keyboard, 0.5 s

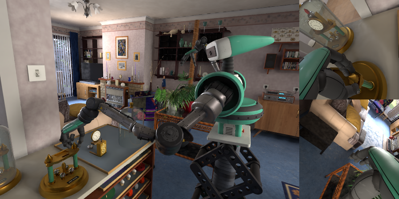R 326 10 1416, 1 100 1, -85 1 52, 96, tips 15 -12 123, 21 106 124, 4 106 125, -13 107 122, -28 104 102. L -321 371 668, 0 100 0, 100 0 6, 22, tips 16 -28 124, 23 -65 125, 6 -66 125, -10 -40 63, -21 -39 57. Base. Camera 1332, 1 22 97, 100 -4 0

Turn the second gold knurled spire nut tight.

L> d1 q54 x8 thumb -1 -5 0 index 0 3 0 middle 0 4 0 ring 0 0 2 little 0 0 2
